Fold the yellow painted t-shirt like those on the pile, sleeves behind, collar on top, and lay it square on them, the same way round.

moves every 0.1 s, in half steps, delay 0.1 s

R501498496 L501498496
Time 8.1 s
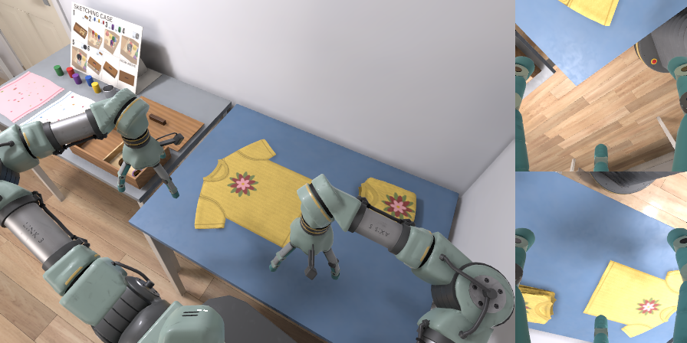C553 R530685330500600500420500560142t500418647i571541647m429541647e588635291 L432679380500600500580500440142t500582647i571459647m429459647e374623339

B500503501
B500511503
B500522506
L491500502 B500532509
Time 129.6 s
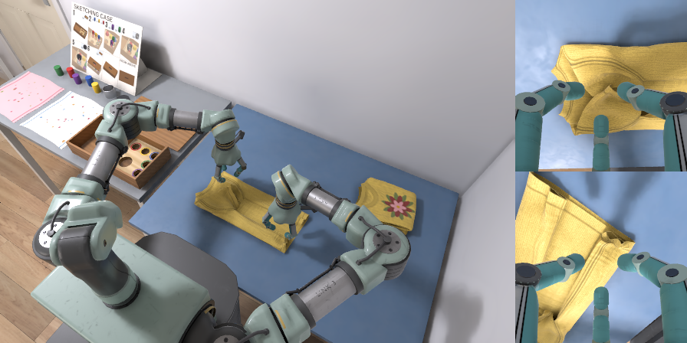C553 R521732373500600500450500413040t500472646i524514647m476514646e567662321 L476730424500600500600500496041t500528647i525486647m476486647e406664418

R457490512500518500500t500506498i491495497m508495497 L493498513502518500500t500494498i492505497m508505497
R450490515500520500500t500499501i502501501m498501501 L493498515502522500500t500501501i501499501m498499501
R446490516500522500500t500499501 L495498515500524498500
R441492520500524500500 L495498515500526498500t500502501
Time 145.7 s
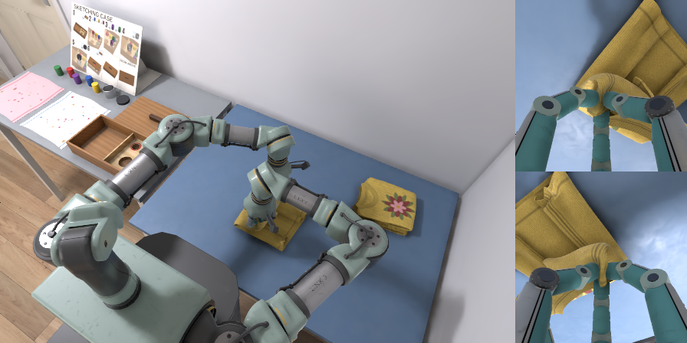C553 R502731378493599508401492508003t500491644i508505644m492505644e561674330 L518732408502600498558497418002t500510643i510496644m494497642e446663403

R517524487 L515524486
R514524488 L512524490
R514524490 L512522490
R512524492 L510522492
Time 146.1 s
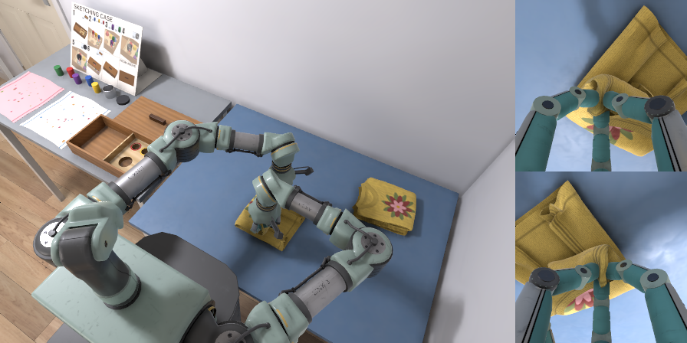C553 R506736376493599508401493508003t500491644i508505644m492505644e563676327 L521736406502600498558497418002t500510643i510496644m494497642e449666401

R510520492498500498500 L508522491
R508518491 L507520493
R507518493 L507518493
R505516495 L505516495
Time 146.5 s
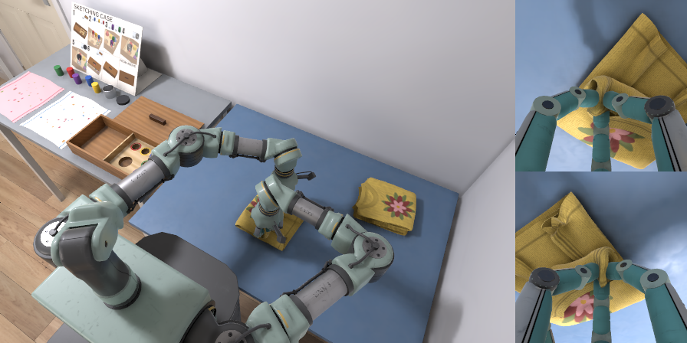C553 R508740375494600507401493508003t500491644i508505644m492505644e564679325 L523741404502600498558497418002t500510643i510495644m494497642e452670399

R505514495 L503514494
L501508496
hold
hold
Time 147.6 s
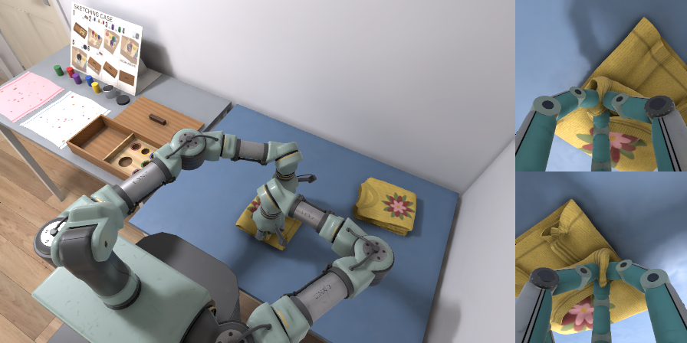C553 R509743375494600507401494508003t500491644i508505644m492505644e565681324 L524743404502600498558497418002t500510643i510495644m494497642e453672399

R496498499
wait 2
R500498498 L503496494500502498500
R503498494 L510496492
R508498491 L514496488
R512498490 L514496488
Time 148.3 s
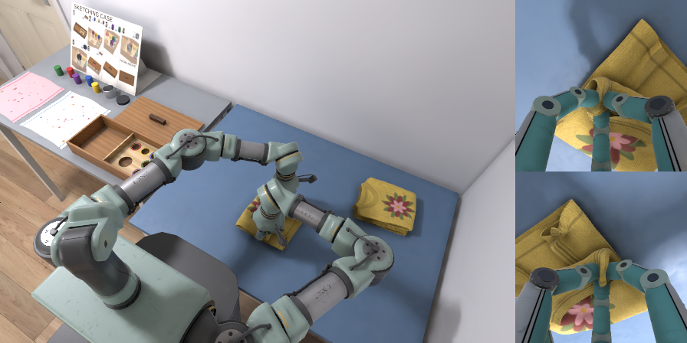C553 R509743375494600507401494508003t500491644i508505644m492505644e565681324 L525743404503600498557497418002t500510643i510495644m494497642e453672398

R514498490 L512498490
R512500490 L512500490502500502500
R510500492 L510500492
R510500492 L508500491502500502500
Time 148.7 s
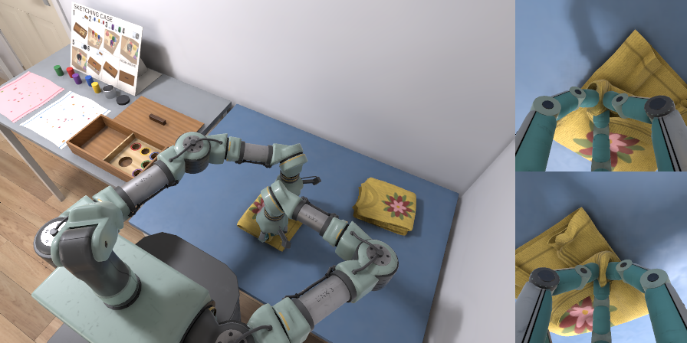C553 R512743373494600508401493508003t500491644i508505644m492505644e566681321 L528743402502600499557497418002t500510643i510495644m494497642e457672395

R507500493 L505500495
R503500494 L503500494
R503500496t500513493i481489487m518489488 L501498496502500502500t500488493i481510487m515509489
Rt500500499i496497497m503498498 L501498496t500501500i496501498m500500499
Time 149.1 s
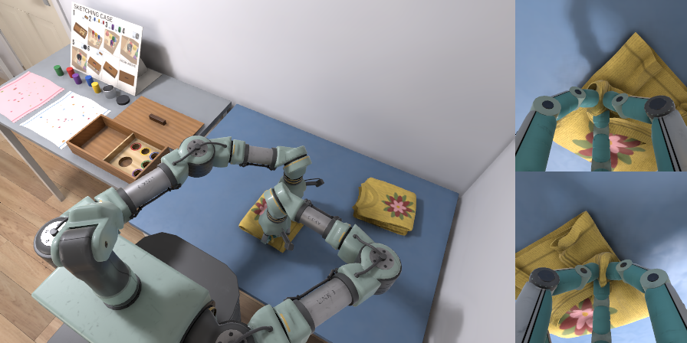C553 R513743372494600507401493508003t500491644i508505644m492505644e568681320 L529744401501600499557499418002t500510643i510495644m494497642e459673393

R503498496t500490503i508504502m491504503 L501498496t500509503i507495502m490494504
R503498496t500490503i509505502m491505503 L501498496t500511504i509494503m488493505
R503498496t500484503i515509503m484509503 L501498494t500515503i514491503m483490504
R503496496t500495501i507504502m490506502 L501496496t500506501i506496501m493495501
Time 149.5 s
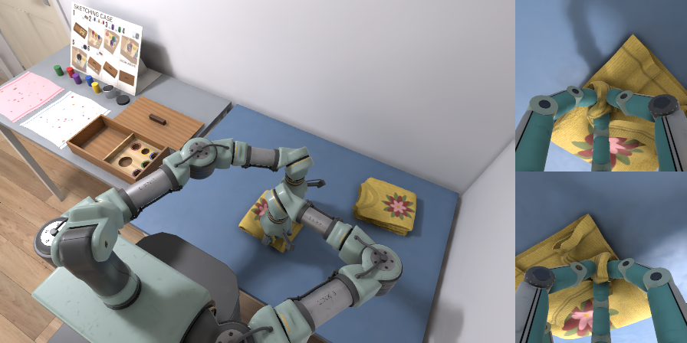C553 R514744371494600507401493508015t500483646i513508645m487507645e568681319 L530744401500600500557500418016t500517646i514492645m487493645e461673391

Rt500491499i509505500m485509500 L501496496t500508500i508495500m492495500
R503494496t500498500i503501500m491505500 L501494496t500503500i503498500m497498500
Rt500491500i508504500m486508499 Lt500509500i508496500m492496500
R500492498t500496500i504502500m492504499 L499492496t500503500i503498500m497498500
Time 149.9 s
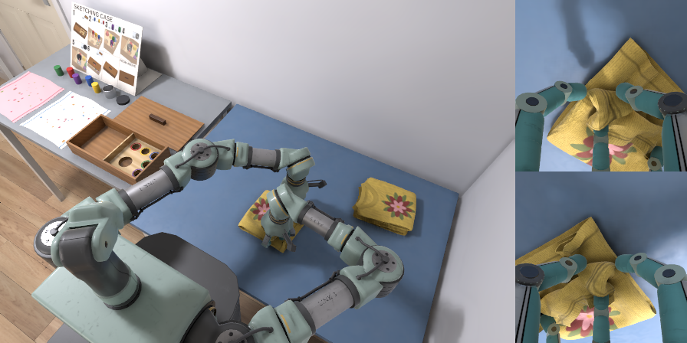C553 R515743371494600507401493508041t500473646i523513647m473516647e568681318 L531744400500600500557500418039t500528647i524486646m477486647e462673390

R500490498t500490500i509505500m494503500 L499490496t500509500i508495500m492495500
R500488498t500495500i504503500m502499501 L499488496t500503500i503498500m497498500
R498488498t500491500i508505500m498501501 L498488498t500509500i509495500m491495500
R498488500t500496500i504503500m500500501 L496486497t500503500i503498500m497499500
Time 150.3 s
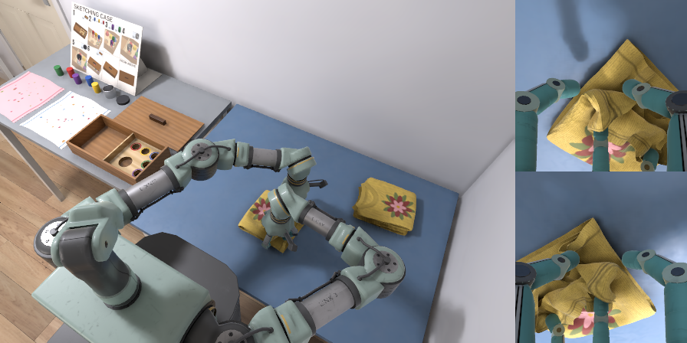C553 R516742371494600507401493508058t500464647i530517647m465520646e569680317 L531743400500600500557500418054t500535647i530482647m470482647e462672390

R498486500t500492500i507504500m495503500 L496486499t500508500i508496500m492496500
R498486500t500497500i503502500m498501500 L496486499t500503500i503499500m497498500
R496488499t500495500i505503500m495503500 L496488499t500506500i506497500m494496500
R496490497t500497500 L496488497m496498500
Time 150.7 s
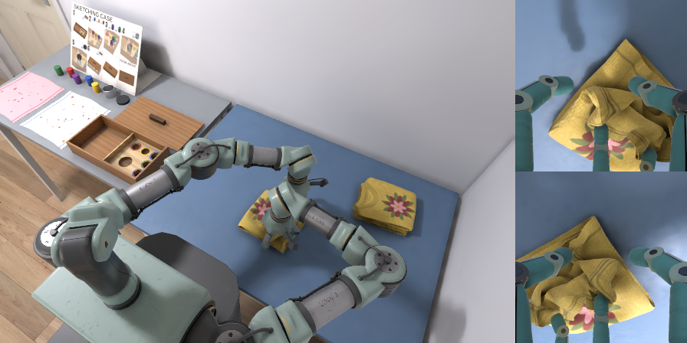C553 R516740371494600508401494508069t500457647i536521647m463521647e569679317 L532741400500600500557500418068t500542647i537479647m464479647e462671390

R496490497 L496490497
L494490497
R498492500
hold
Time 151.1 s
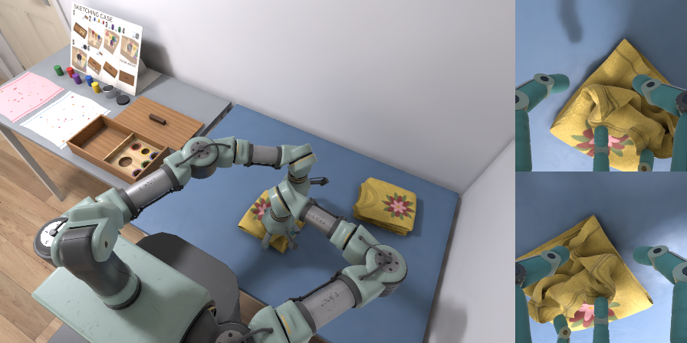C553 R516739371494600507401494508076t500454647i539523647m460523647e569678317 L532739400500600500557500418076t500546647i540477647m460477647e462670390

hold
hold
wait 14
R496496499 L493490503500496498500
R496492499t500499500i501500500 L491480504500492498500t500503500i502499500m498499500
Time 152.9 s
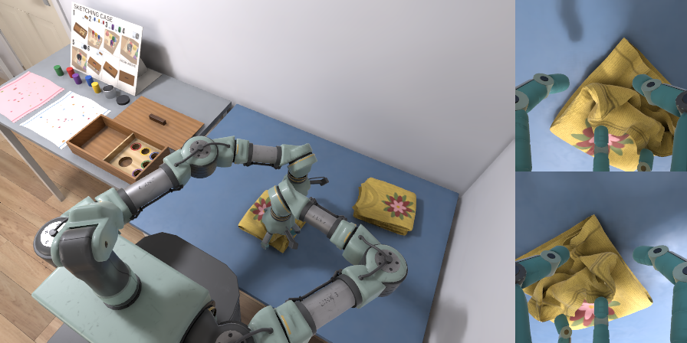C553 R516739371494600507401494508076t500454647i540523647m460523647e569678317 L531739400500600500557500418076t500546647i540477647m460477647e462670390

R496488499498502500500 L486472508498490498500
R496486499t500498500i502501500m499501500 L484468509498488498500t500504500i503498500m497498500
R498486500498502498500 L480466510496486497500
R498486500498502498500m498501500 L479464512497486495500t500504500i503498500m497498500
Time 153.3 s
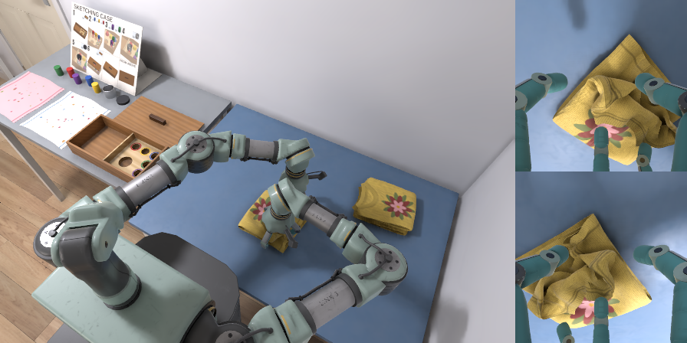C553 R516737371494600507401494509078t500452647i541524647m459524647e569677318 L530734401502600499563498423082t500550647i543476647m457476647e459666393

R496486501498502498500t500499500 L477464514497484495500i503498500m497498500
R494486501498502498500t500499500i501501500 L475464516499482496500t500504500i504498500m496498500
R493484503498502498500t500499500 L470466517498478498500i503498500m497498500e471492523
R496484501498502498500t500498500i502501500m499501500 L468468518498476500500t500504500i504498500m496498500
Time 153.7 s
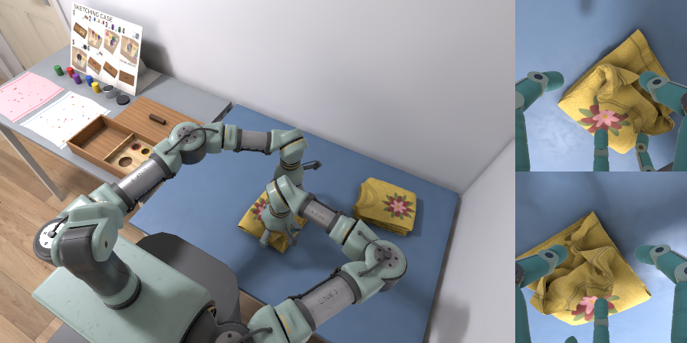C553 R515735371496600506401495510080t500452647i542524647m458524647e568675319 L526729404504600498570496429090t500553647i546474647m454474647e454663397

R495484503498502498500t500499500 L465470522498472500500
R495486503496504497500t500498500m498501500 L463472526498468500500t500504500i503498500m496498500
R493486503t500499500 L458472527498466500500
R493488503496504497500t500499500i501501500 L454472528498466502500t500504500i503498500m497498500
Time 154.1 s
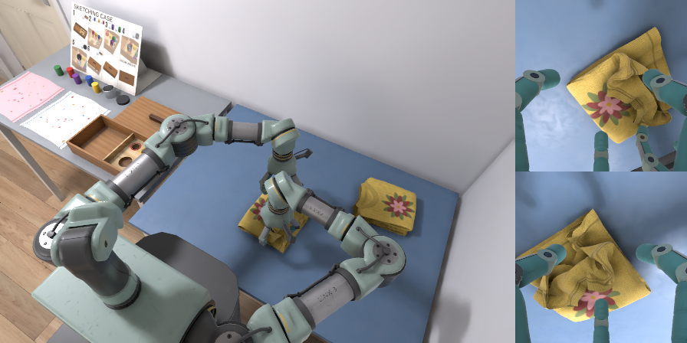C553 R515733372497600504401497512084t500450647i543525647m457525647e567673321 L521724408505600498582495443098t500557647i549472647m450472647e448661401

R493488505497506495500t500499500 L452472530498466502500i503498500
R493490507495508493500i502501500m499501500 L449474531498464502500t500503500i503498500m497498500
R492490511496510491500t500499500 L449474533500464500500i503498500
R489492514494512491500t500498500m498501500 L447476535500464502500t500503500i503498500m497498500
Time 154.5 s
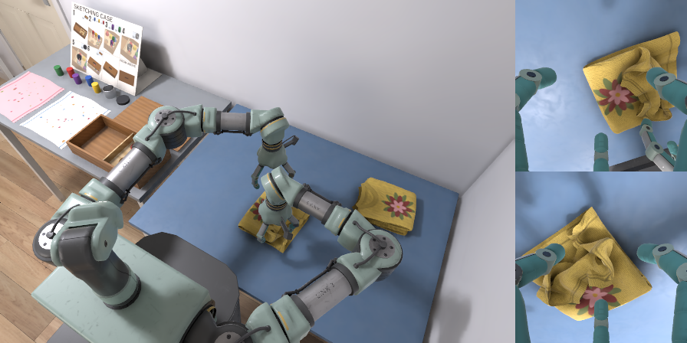C553 R514731373500600502401500516086t500449647i544526647m456526647e566671323 L513719414505600497592495462105t500561647i552470647m448470647e440658406

R488492518494512489500 L445476534498464502500t500503500i503498500m497498500
R488492520494514489500i501501500 L445478532498462502500t500503500i503498500m497498500
R490492522494512489500 L445476532498462500500t500503500i503498500m497498500
R490494522494514489500t500499500i502501500m499501500 L447476533498462502500t500503500i503498500m497498500
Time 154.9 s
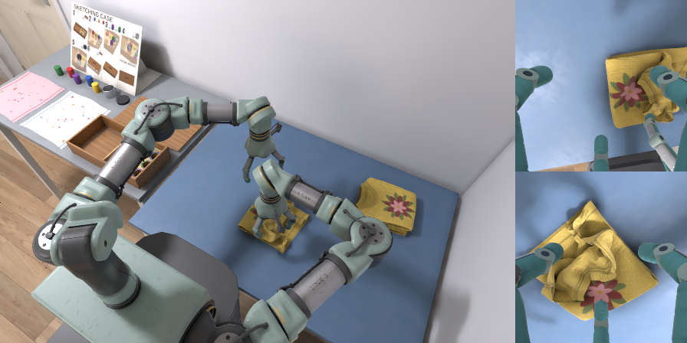C553 R513730376507600498403507524089t500447647i545526647m455526647e561669330 L503716420505600498599495484113t500564647i556468647m444468647e432656410

R489494524494512489500 L447476531500462502500t500503500i503499500m497498500
R489494524494512489500t500498500m498501500 L450476529500460502500t500503500i503499500m497498500
R492496523494512489500 L450478527500458502500t500503500i503498500m497498500
R492498521494512487500i501501500 L450478527500458502500t500504500i503498500m497498500
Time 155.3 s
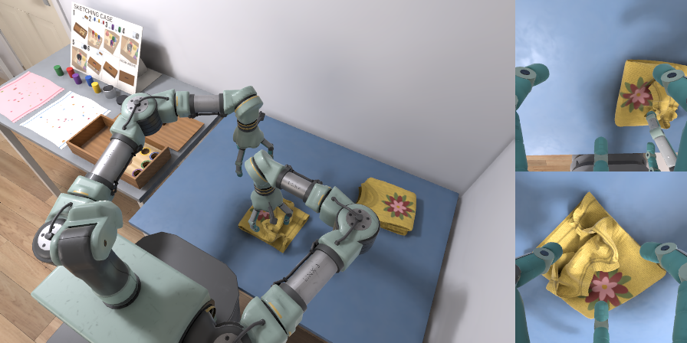C553 R511730381513599493406515530091t500446647i546527647m454527647e556666336 L494712426505600498600496508120t500568647i559466647m441466647e423654413

R492498521496512487500 L450478525501460504500t500504499i503498499m497498499
R494498521496512487500t500499500i502501500m499501500 L453478524501460504500t500504499i503498499m497498499
R494500521498510487500 L454480520501462504500i503498500m497499500
R494502519496510487500t500498500m498501500 L456480518500462502500t500502500m498499500
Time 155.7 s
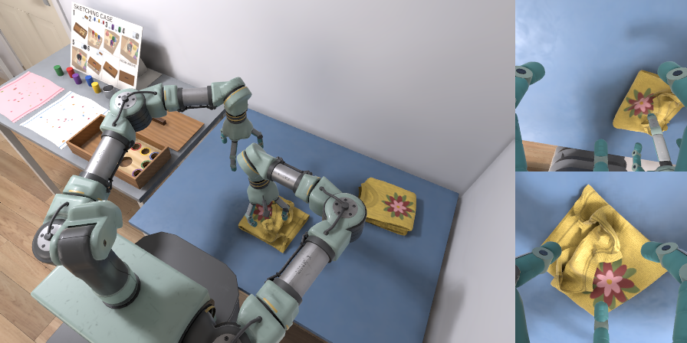C553 R510730385521597488410524538094t500445647i548528647m453528647e548664343 L485708432503600499593498536130t500573646i563463646m437463646e414651415

R494502519496510487500 L456482518500464502500t500503500i503499500m497499500
R496502520498510489500i501501500 L458482517500466502500i502499500m498499500
R497502518498508489500 L461484515502470502500t500503500i503498500m497498500
R497502518498508489500t500499500i502501500m499501500 L465486514502472502500t500503500
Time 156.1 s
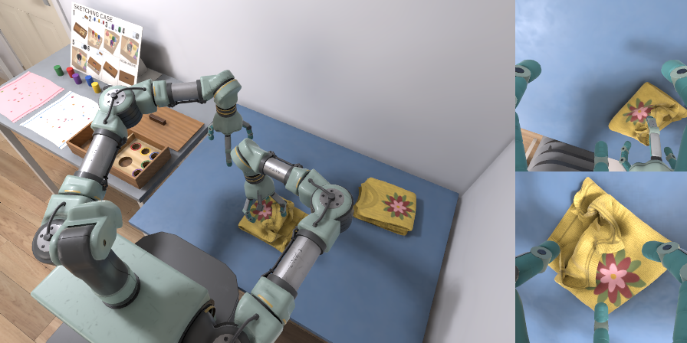C553 R510731388526595485414530542096t500444647i549528647m451528647e543663347 L478706435502600500585499553136t500576646i566462647m434462646e410650415

R497502516498506491500 L467486512502474502500t500503500i503498500m497498500
R499502514498506491500t500498500m498501500 L470488511500476502500t500503500
R498502512499506494500 L474488507500478502500t500503500i503499500m497498500
R498500510499504494500 L479490506500482502500m498499500
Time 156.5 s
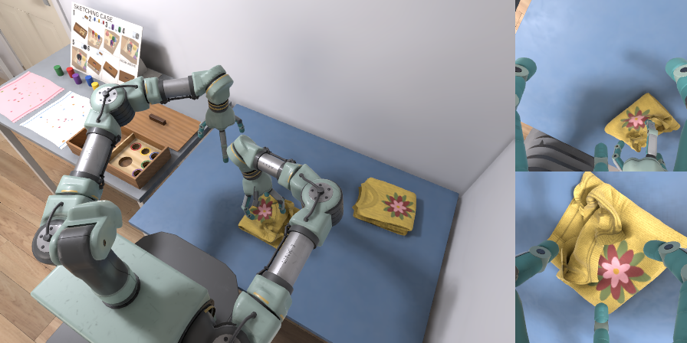C553 R509731392531593482418536545100t500442647i550529647m450529647e537662351 L471704438501600500574499567142t500581646i570460646m430460646e404649416

hold
hold
R500498498 L499496496500498500500
hold
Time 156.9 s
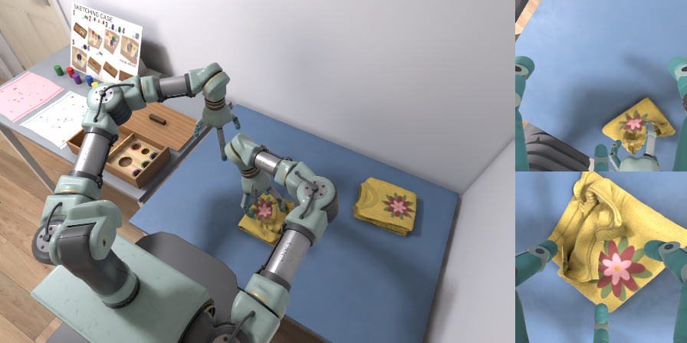C553 R509732393533593481419538545100t500442647i550529647m450529647e536662352 L470703439500600500571500571142t500582646i571459646m429459646e403648416

hold
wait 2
R501498496 L503498496
R503498494
L503498494
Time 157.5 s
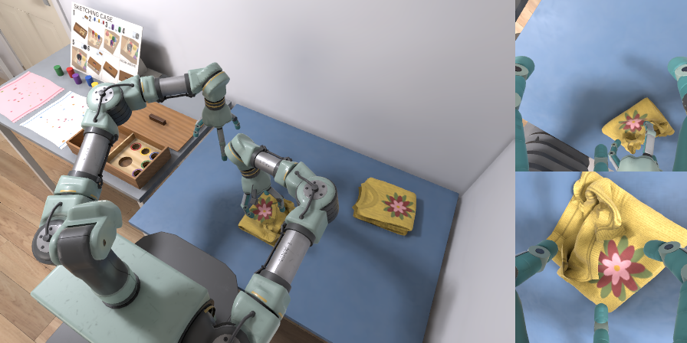C553 R509732393533593481419538545100t500442647i550529647m450529647e536662352 L470703439500600500570500571142t500582646i571459646m429459646e403648416

hold
hold
hold
R501502496500502500500t500503500i498499500m502499500
R501508496t500505500i496497500m504498500
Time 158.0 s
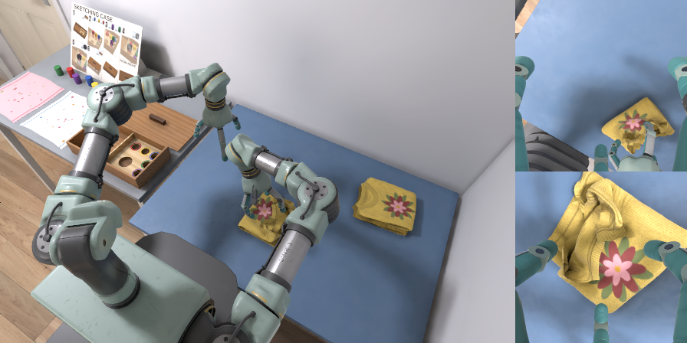C553 R510732393533593481419538545100t500442647i550529647m450529647e536662352 L470703438500600500570500571142t500582646i571459646m429459646e403648416

R501516496t500514499i484491499m515491499
R501520496t500503500i497498500m503498500
R503522496t500498500i498499500m501499500
R503522494t500496500i505503500m496502500
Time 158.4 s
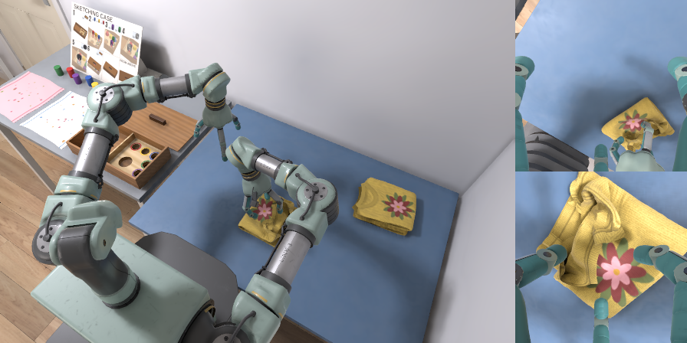C553 R510735392533593481420538546082t500450647i541524647m458525647e536664352 L470703438500600500570500571142t500582646i571459646m429459646e403648416

R507524493
R510524492
R514522488
R519518485
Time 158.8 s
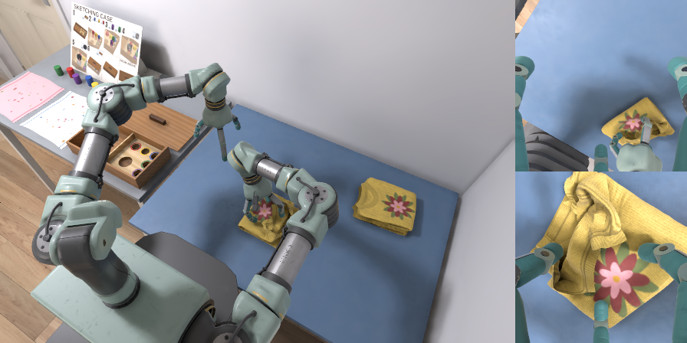C553 R511740392533593481420538546088t500447647i545526647m455526647e537668352 L470703438500600500570500571142t500582646i571459646m429459646e403648416

R524510482
R528504481
R530500481
R528498481
